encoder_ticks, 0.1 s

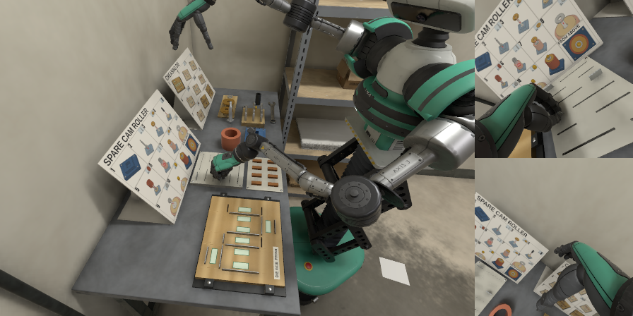R joints 106 24 -77 55 -107 82 -150, 656 -159 432, -3 1 -100, 100 0 -3, 96, tips 15 -12 123, 21 106 124, 4 106 125, -13 107 122, -28 104 102. L joints 53 28 -75 88 19 -62 64, 555 55 33, 10 2 -100, -99 7 -9, 0, tips 15 -40 124, 24 -53 125, 6 -53 126, -10 -40 64, -21 -39 58. Torso joints 364. Base. Camera 506 624 657, -1 -73 -68, -100 -1 3
3254,2322,1168,2672,829,2981,342,96,15,-12,123,21,106,124,4,106,125,-13,107,122,-28,104,102,2657,2368,1192,3048,2264,1340,2775,0,15,-40,124,24,-53,125,6,-53,126,-10,-40,64,-21,-39,58,364,0,0,2048

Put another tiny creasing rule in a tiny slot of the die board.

3254,2322,1168,2672,829,2981,342,96,15,-12,123,21,106,124,4,106,125,-13,107,122,-28,104,102,2657,2368,1193,3048,2264,1340,2775,0,17,-57,118,22,-47,123,5,-44,122,-10,-40,61,-20,-39,55,364,0,0,2048
